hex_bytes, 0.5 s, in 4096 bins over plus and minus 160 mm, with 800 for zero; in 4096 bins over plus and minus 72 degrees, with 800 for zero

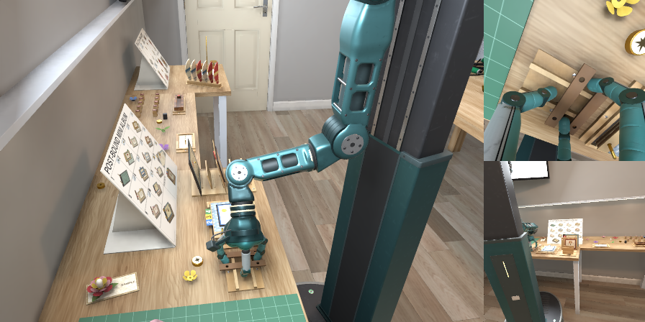R 11 698 643, 0 100 0, -14 0 99, 60, tips 0 -21 152, 40 23 152, -41 23 152. Base. Camera 709, 1 52 86, 100 -1 0

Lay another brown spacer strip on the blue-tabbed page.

800800800800800800AEB8009017D2800800800800800800800800800
